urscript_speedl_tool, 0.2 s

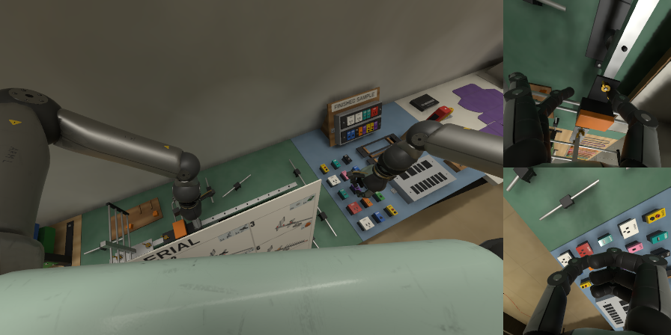R 408 664 297, -1 100 0, 0 0 100, 0, tips 0 0 145, 23 11 108, 0 11 108, -23 11 108. L -231 709 209, -20 98 -7, 57 6 -82, 52, tips 0 42 146, 23 -93 137, 0 -28 146, -23 -103 129. Base. Camera 847, 0 85 52, 100 0 0

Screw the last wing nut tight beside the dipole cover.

speedl(in_tool([0.000, 0.000, 0.000, 0.00, 0.00, 0.00]), a=5) # right
rq_move(255) # right
set_thumb([0.000, 0.000, 0.000]) # right
set_index([0.000, 0.000, 0.000]) # right
set_middle([0.000, 0.000, 0.000]) # right
set_ring([0.000, 0.000, 0.000]) # right
speedl(in_tool([0.000, 0.000, 0.000, 0.00, 0.00, 0.00]), a=5) # left
rq_move(184) # left
set_thumb([0.000, -0.022, -0.009]) # left
set_index([0.000, 0.000, 0.000]) # left
set_middle([0.000, 0.000, 0.000]) # left
set_ring([0.000, 0.000, 0.000]) # left
set_base([0.000, 0.000, 0.00])
